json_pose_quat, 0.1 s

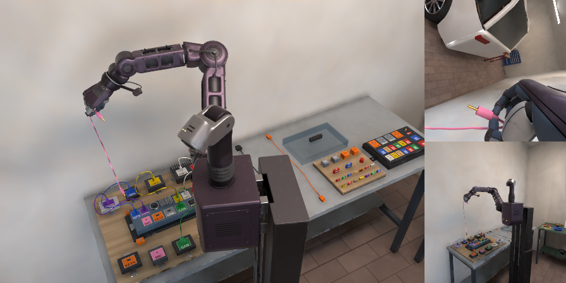R 427 -360 576, 41 -30 -86, 69 72 7, 0, tips 14 31 90, 16 45 92, 5 38 53, -8 36 47, -18 35 43. Base. Camera 87 681 1311, -2 -76 -65, -100 8 -6
{"arm": {"position": [0.427, -0.360, 0.576], "rotation": [0.255, 0.368, 0.892, -0.065], "gripper": 0.000, "thumb": [0.014, 0.031, 0.090], "index": [0.016, 0.045, 0.092], "middle": [0.005, 0.038, 0.053], "ring": [-0.008, 0.036, 0.047], "little": [-0.018, 0.035, 0.043]}, "base": [0.000, 0.000, 0.000]}

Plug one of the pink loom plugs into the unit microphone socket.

{"arm": {"position": [0.426, -0.360, 0.577], "thumb": [0.015, 0.036, 0.088], "index": [0.017, 0.040, 0.089], "middle": [0.005, 0.037, 0.053], "ring": [-0.009, 0.036, 0.047], "little": [-0.018, 0.034, 0.043]}}
